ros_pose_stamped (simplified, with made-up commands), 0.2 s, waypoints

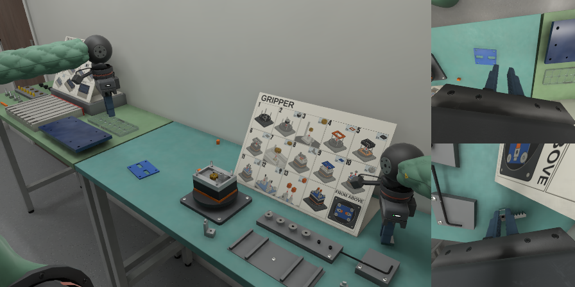R 761 -423 875, 0 0 -100, 98 18 0, 11. L 784 460 1063, 0 -1 -100, 56 83 -1, 20. Camera 6 -388 1487, 77 44 -46, 47 -88 -5
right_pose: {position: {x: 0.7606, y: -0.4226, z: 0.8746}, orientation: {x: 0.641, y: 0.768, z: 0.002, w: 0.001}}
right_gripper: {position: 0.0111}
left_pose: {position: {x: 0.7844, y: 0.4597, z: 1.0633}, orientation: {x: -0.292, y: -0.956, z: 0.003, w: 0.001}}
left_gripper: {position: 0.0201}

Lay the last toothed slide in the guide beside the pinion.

right_pose: {position: {x: 0.7595, y: -0.4223, z: 0.8821}, orientation: {x: 0.638, y: 0.770, z: -0.001, w: -0.002}}
right_gripper: {position: 0.0005}
left_pose: {position: {x: 0.7845, y: 0.4598, z: 1.0638}, orientation: {x: -0.287, y: -0.958, z: 0.004, w: 0.001}}
